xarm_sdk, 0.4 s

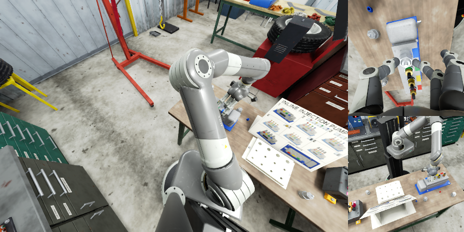R 554 -13 184, 0 0 -100, -83 56 0, 32, tips 0 -29 175, 30 95 176, 0 26 177, -30 95 176. Base. Camera 2 180 820, 46 17 -87, 35 -94 0
arm.set_servo_cartesian([554.5, -12.7, 184.3, 180.0, 0.1, -124.4])
arm.set_gripper_position(177)
arm.move_thumb(0.0, -28.7, 175.4)
arm.move_index(30.3, 95.3, 175.8)
arm.move_middle(0.0, 26.4, 177.2)
arm.move_ring(-30.3, 94.9, 175.9)
base.move(0.0, 0.0, 0.0)

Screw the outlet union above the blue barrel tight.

arm.set_servo_cartesian([554.3, -12.8, 189.8, 180.0, 0.1, -124.3])
arm.set_gripper_position(199)
arm.move_thumb(0.0, -30.6, 175.3)
arm.move_index(30.3, 120.8, 160.0)
arm.move_middle(0.0, 28.6, 178.2)
arm.move_ring(-30.3, 121.2, 160.0)
